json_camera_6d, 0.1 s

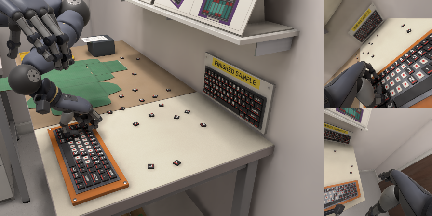R -219 -92 535, 0 88 47, 95 15 -29, 96, tips 15 -12 123, 21 106 124, 4 106 125, -13 107 122, -28 104 102. L -223 72 856, 2 83 56, -89 27 -37, 15, tips 17 -26 106, 17 -68 108, 6 -44 74, -10 -40 66, -21 -39 59. Base. Camera 485, 0 -88 -47
{"right": {"position": [-0.219, -0.092, 0.535], "rotation": [0.325, -0.448, 0.833, 0.946, 0.154, -0.286], "gripper": 0.096, "thumb": [0.015, -0.012, 0.123], "index": [0.021, 0.106, 0.124], "middle": [0.004, 0.106, 0.125], "ring": [-0.013, 0.107, 0.122], "little": [-0.028, 0.104, 0.102]}, "left": {"position": [-0.223, 0.072, 0.856], "rotation": [0.459, 0.493, -0.739, -0.888, 0.273, -0.370], "gripper": 0.015, "thumb": [0.017, -0.026, 0.106], "index": [0.017, -0.068, 0.108], "middle": [0.006, -0.044, 0.074], "ring": [-0.010, -0.040, 0.066], "little": [-0.021, -0.039, 0.059]}, "base": [0.000, 0.000, 0.000]}

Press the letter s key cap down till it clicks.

{"right": {"position": [-0.218, -0.093, 0.535], "rotation": [0.324, -0.448, 0.833, 0.946, 0.153, -0.286], "gripper": 0.096, "thumb": [0.015, -0.012, 0.123], "index": [0.021, 0.106, 0.124], "middle": [0.004, 0.106, 0.125], "ring": [-0.013, 0.107, 0.122], "little": [-0.028, 0.104, 0.102]}, "left": {"position": [-0.221, 0.058, 0.852], "rotation": [0.459, 0.492, -0.740, -0.889, 0.264, -0.375], "gripper": 0.017, "thumb": [0.018, -0.024, 0.108], "index": [0.017, -0.068, 0.107], "middle": [0.006, -0.044, 0.073], "ring": [-0.010, -0.040, 0.066], "little": [-0.021, -0.039, 0.059]}, "base": [0.000, 0.000, 0.000]}
